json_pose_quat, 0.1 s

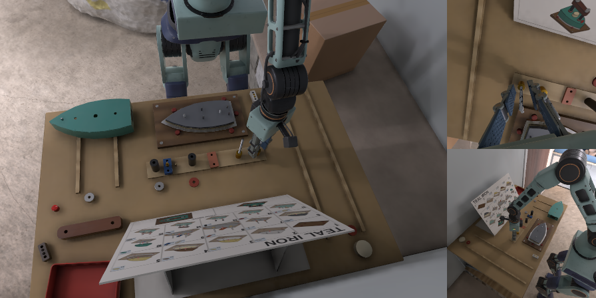R 463 68 46, 0 0 -100, 50 -87 0, 32. Base. Camera 795 -154 747, -43 16 -89, 20 98 7
{"arm": {"position": [0.463, 0.068, 0.046], "rotation": [0.002, -0.966, -0.258, -0.001], "gripper": 0.032}, "base": [0.000, 0.000, 0.000]}

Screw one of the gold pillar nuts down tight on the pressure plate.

{"arm": {"position": [0.463, 0.068, 0.039], "rotation": [0.002, -0.966, -0.258, -0.002]}}
